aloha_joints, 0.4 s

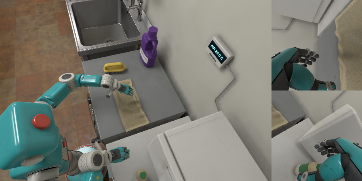R joints 131 53 -97 134 80 -84 82, 313 -106 242, 8 0 -100, 100 0 8, 50, tips 10 1 82, 14 61 83, 3 61 82, -8 61 80, -18 62 71. L joints 58 55 -48 91 65 -47 -22, 460 210 108, 39 14 -91, -70 69 -20, 50, tips 10 -1 82, 14 -61 83, 2 -61 82, -9 -61 80, -18 -60 72. Torso joints 368. Camera 301 -180 906, 23 43 -87, 94 -34 8
[1.008, 0.959, -0.845, 1.580, 1.142, -0.823, -0.387, 0.79, 0.010, -0.001, 0.082, 0.014, -0.061, 0.083, 0.002, -0.061, 0.082, -0.009, -0.061, 0.080, -0.018, -0.060, 0.072, 2.293, 0.929, -1.697, 2.342, 1.392, -1.465, 1.427, 0.80, 0.010, 0.001, 0.082, 0.014, 0.061, 0.083, 0.003, 0.061, 0.082, -0.008, 0.061, 0.080, -0.018, 0.062, 0.071, 0.368]

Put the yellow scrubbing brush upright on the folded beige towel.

[1.005, 1.013, -0.799, 1.594, 1.003, -0.923, -0.054, 0.79, 0.010, -0.001, 0.082, 0.014, -0.061, 0.083, 0.002, -0.060, 0.082, -0.009, -0.061, 0.080, -0.018, -0.063, 0.071, 2.292, 0.929, -1.697, 2.342, 1.392, -1.465, 1.427, 0.80, 0.010, 0.000, 0.081, 0.014, 0.062, 0.082, 0.003, 0.061, 0.083, -0.008, 0.061, 0.080, -0.018, 0.062, 0.071, 0.368]
